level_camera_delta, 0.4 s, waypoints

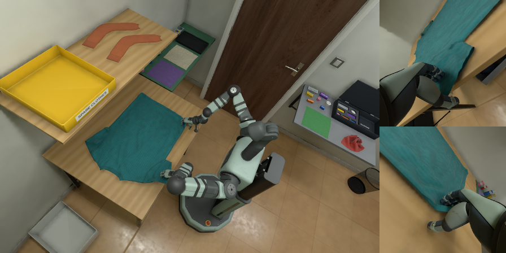R 257 1415 889, 0 100 0, -88 0 48, 52, tips 13 7 105, 18 72 105, 4 72 105, -11 72 103. L 141 1415 481, 0 100 1, 95 0 -33, 60, tips 13 -3 104, 18 -76 105, 4 -75 105, -10 -76 102. Base. Camera 1429, 17 83 53, 98 -20 0

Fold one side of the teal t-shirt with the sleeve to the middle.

R500502500499500499495t501506499i500495500m500497500r500495499 L500502500500500500493t500495501i500503500m500501500r500505500 B500500500
